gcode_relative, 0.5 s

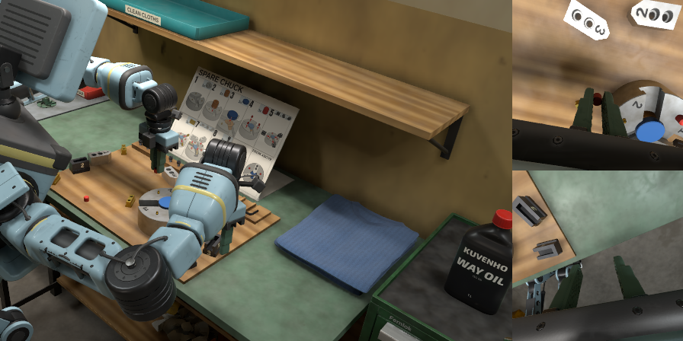R 420 -433 160, 0 0 -100, 2 -100 0, 45. L 513 -19 108, 0 1 -100, 21 -98 -1, 13. Base. Camera -164 -1168 893, 58 64 -50, 78 -62 11

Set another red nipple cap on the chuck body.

T2 G91 G1 X-27.3 Y-63.4 Z3.4 A0.0 B0.0 C0.0 S0.0
